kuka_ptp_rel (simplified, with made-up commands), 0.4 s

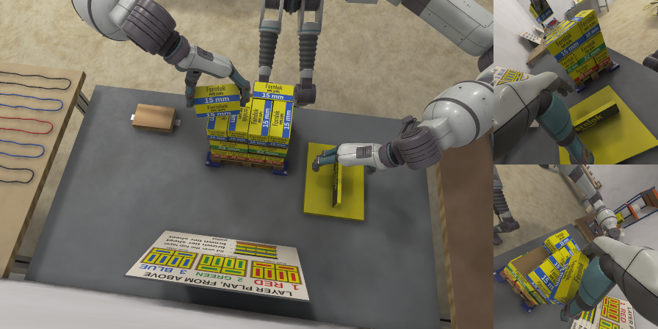R joints 141 70 -85 116 126 -72 -58, 606 -239 325, 26 4 -97, -18 98 0, 119, tips 20 -11 152, 31 134 151, 6 125 154. L joints 117 53 -82 103 114 -67 -50, 692 146 123, 0 -1 -100, 7 100 -1, 119, tips 22 23 146, 30 -139 148, 6 -140 149. Torso joints 314. Camera 1075 -135 1037, -38 -2 -93, -6 100 1

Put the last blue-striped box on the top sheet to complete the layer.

R: PTP_REL {A1 0.89, A2 9.20, A3 0.29, A4 14.58, A5 -5.76, A6 4.92, A7 13.74}
R: GRIP(104.5)
L: PTP_REL {A1 -0.39, A2 -0.11, A3 -0.16, A4 -0.48, A5 -0.09, A6 0.17, A7 -0.55}
L: GRIP(118.5)
